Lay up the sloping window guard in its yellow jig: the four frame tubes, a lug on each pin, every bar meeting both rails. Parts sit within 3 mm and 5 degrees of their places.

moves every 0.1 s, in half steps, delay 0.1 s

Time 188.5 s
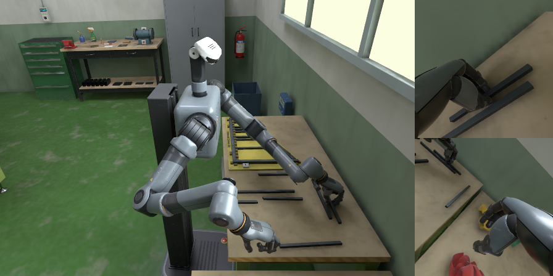C531 R531683387506600500600494505041t517518624i526576625m506576625r487541566e439672430 L630724474506600499400506506006t516466624i524444624m506444625r487460565e554670553

L503494503r500500497
L502480501r500500497
L500466500r500500497
L498460501
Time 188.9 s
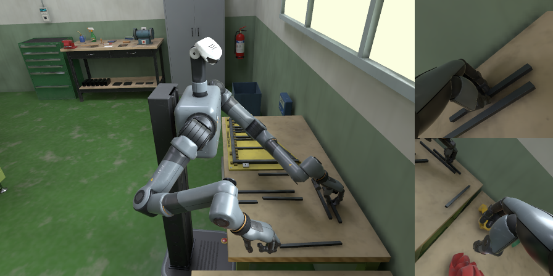C531 R532683387505600500600495505041t517518624i526576625m506576625r487541566e439672430 L630721475506600499400506506005t516465623i524443624m506444625r487460560e555670554

L498464501r500499497
L500478500
L502490499
Lr500499499
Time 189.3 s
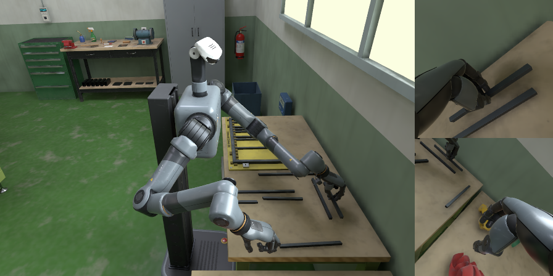C531 R532683387505600500600495505041t517518624i526576625m506576625r487541566e439672430 L630716475506600499400506506005t516465623i524443624m506444625r487459557e556669555

hold
hold
L495490505500502500500
L491480515500506500500
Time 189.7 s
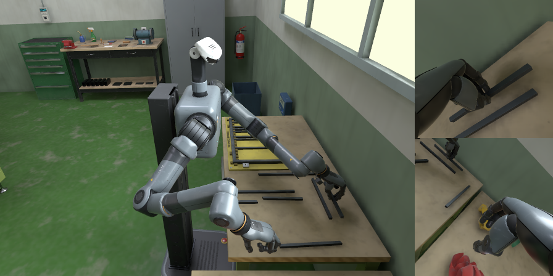C531 R532683387505600500600495505041t517518624i526576625m506576625r487541566e439672430 L630715475506600499400506507005t516465623i524443624m506444625r487458557e556669555

L481472538500512500500e508516560
L469470562500520500500e504524592
L457476588500528500500e492534618
L448484607500534500500e476534637
